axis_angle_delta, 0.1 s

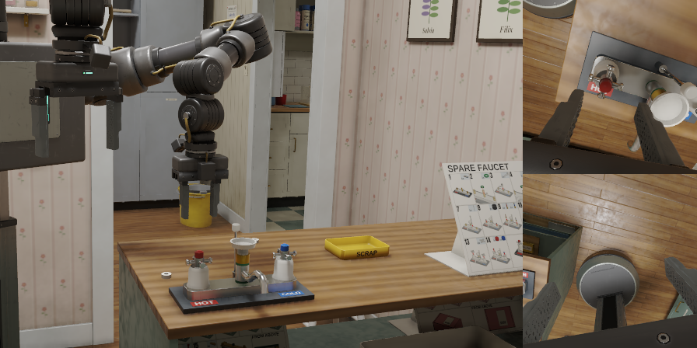R 600 -156 397, 0 0 -100, 0 -100 0, 110. L 444 245 198, 0 0 -100, 38 92 0, 54. Base. Camera 1434 -717 550, -64 75 -19, 76 65 4

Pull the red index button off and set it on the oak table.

right position: -0.1 0.0 0.0
left position: -0.1 0.0 -2.0; rotation: 0.00 0.00 -1.00 12.0; gripper: 3.4
